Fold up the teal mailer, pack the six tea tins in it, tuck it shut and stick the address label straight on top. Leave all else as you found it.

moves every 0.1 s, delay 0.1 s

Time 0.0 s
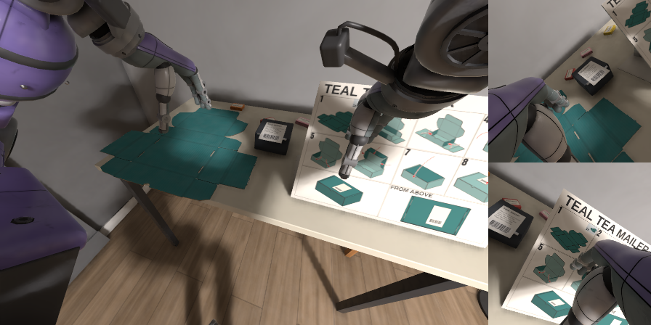C543 R548547307500600500553500585096t515488623i521606624m504606625r487607622e596509243 L472540330500600500447500415096t515512623i521394624m504394625r488393622e396534303 E531543

hold
E490502
E465508
E432515
E405521
E395522
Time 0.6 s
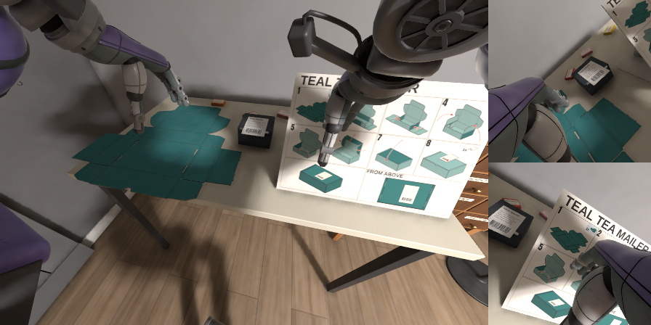C545 R535546314500600500540500592096t515488623i521606624m504606625r487607622e593508259 L456539325500600500460500408096t515512623i521394624m504394625r488393622e387533286 E522545

E407520
E437513
hold
hold
hold
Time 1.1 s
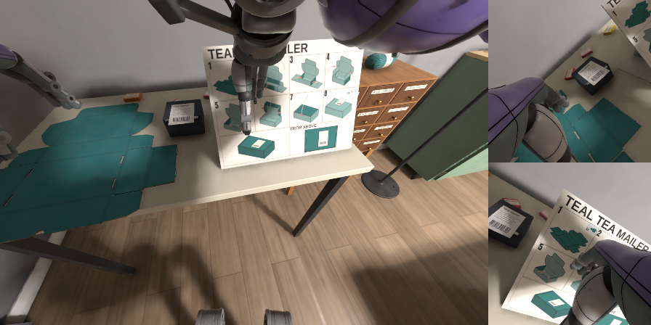C549 R502544323500600500502500600096t515488623i521606624m504606625r487607622e576507293 L425538303500600500498500400096t515512623i521394624m504394625r488393622e374532241 E500550

hold
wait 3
Li499500500m500505500r500501500
Li497500500m500529496r500518501
Li496500500m501554477r501548490
Li495500500m502554460r502563461
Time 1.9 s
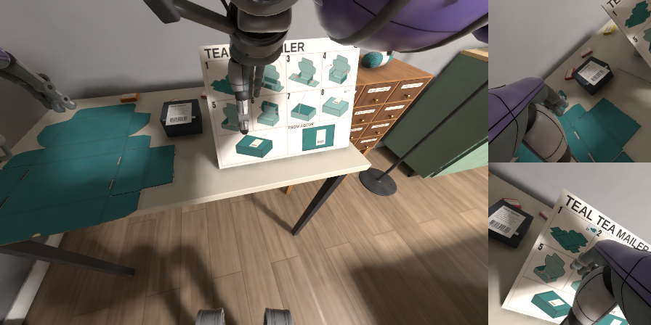C550 R501544323500600500502500600096t515488623i521606624m504606625r487607622e576506293 L424538302500600500498500400094t515512623i519394624m504411624r488403623e374532240 E500550

Lm502533455r502546449
Lm501512470r502520460
Lm500501488r501503479
Lm500501496r500500492
Lr500500495
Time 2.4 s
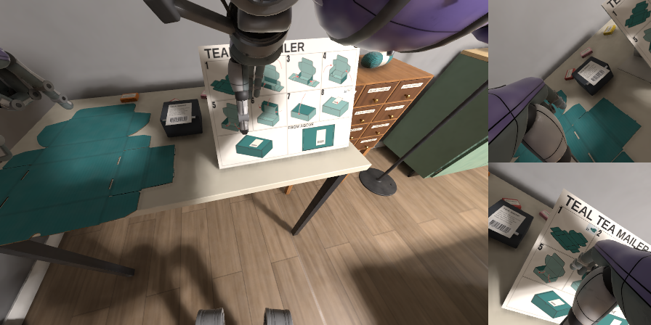C550 R501544323500600500502500600096t515488623i521606624m504606625r487607622e576506293 L424538302500600500498500400072t515512623i515395624m506456576r490460571e374532240 E500550

Rm500499500
Ri498500500m500485500r500492501
Ri496500500m500453485r500462496
Ri495500500m501444465r502437471
Ri496500500m502456453r502445450
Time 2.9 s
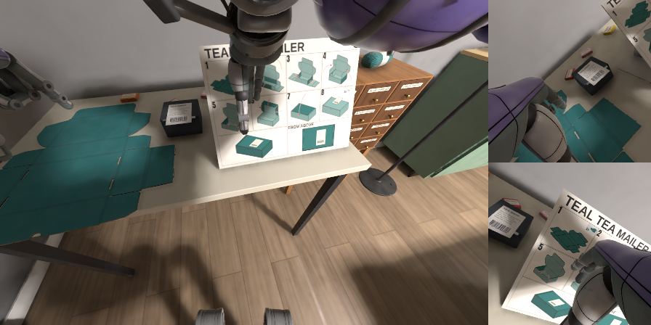C550 R501544323500600500502500600087t515488623i518605624m504574620r487583622e576506293 L424538302500600500498500400072t515512623i515395624m506457575r490460566e374532240 E500550

Rm502481463r503470453
Rr501494471
Rr500500490
Rr500501495
Rm500500499 L503504504500502500500t500496501i500509502
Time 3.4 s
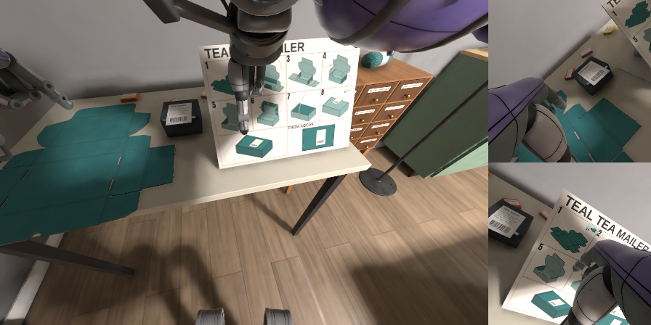C550 R501544323500600500502500600072t515488623i515605624m506544575r490540568e576506293 L424538302500600500498500400072t515512623i515395624m506457575r490460566e374532240 E500550

L512515518501506500500t500491502i500515502
L520526532502510499500t500489501i500516497
L524531538502513499500t500488500i500512493
L524531538502513499500t500490496i500510486
L524530537503513499500t500490491i501511486
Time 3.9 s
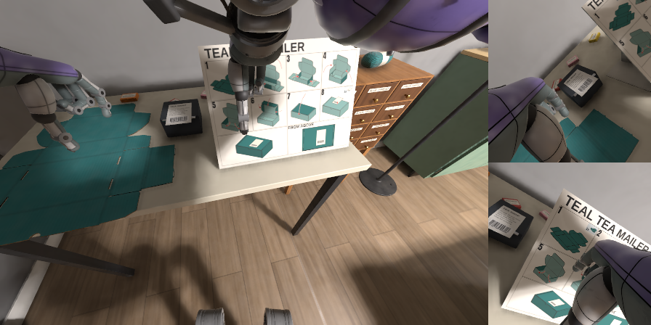C550 R501544323500600500502500600072t515488623i515605624m506544574r490540566e576506293 L432548315501600502483502401048t515499624i515414620m506457575r490460566e378541250 E500550

L525532538503513499500t501487483i500504492
L524532538503513499500i500503495
L521528533502512500500t500494497i500502499
L512516519502507500500t498503503i500499499
Lt499500499i500499500
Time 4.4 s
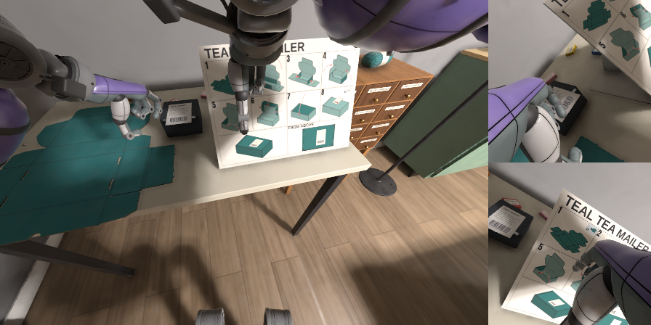C550 R501544323500600500502500600072t515488623i515605624m506544574r490540566e575506293 L445563333503600504462505408029t516484610i516423608m506457575r490460566e387554263 E500550

Lt500492494i501506497m500500498r500499498
Lt501484492i502513495m500500497r500500497
Lt500502500i500501500m500499500r500500501
R500498500e500502501 L500498500t500504500i499496502m500500501r500500501
R500492500e498506503 L500492500i499493503m500500502r500500502e502494500
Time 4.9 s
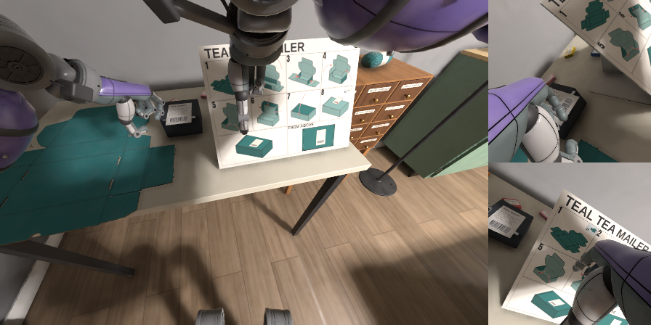C550 R501544323500600500502500600072t515488623i515605624m506544574r490540566e576507293 L445563334503600505462506408021t516478607i517429606m506456573r490460565e388555263 E500550

R500484499e496505504 L500485500e503488500
R500478499e495499503 L500478500i500499500e503482500
R500474500501500500500e495494501 L500474500e503479501
R500469500e494491501 L500469500e503476503
R500473500e494490500 L500472500e503478502
